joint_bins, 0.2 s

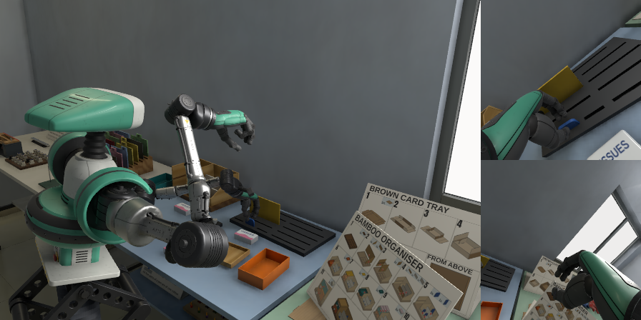R joints 89 74 -16 134 76 -98 46, 399 -268 1255, 50 0 -87, 87 1 50, 18, tips 15 30 124, 24 63 125, 7 63 125, -10 41 66, -21 39 59. L joints 55 10 -41 77 3 -81 50, 661 83 813, 7 2 -100, -97 -25 -7, 18, tips 15 -30 124, 24 -63 126, 7 -64 125, -10 -40 66, -22 -39 60. Torso joints 205. Base. Camera -198 -1226 1605, 50 80 -33, 85 -52 1

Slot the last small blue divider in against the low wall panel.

128 128 128 128 128 128 128 49 128 128 128 128 128 128 128 128 128 128 128 128 128 128 128 125 128 127 126 126 132 130 48 128 128 128 128 128 128 128 128 128 128 128 128 128 128 128 128 128 128 128
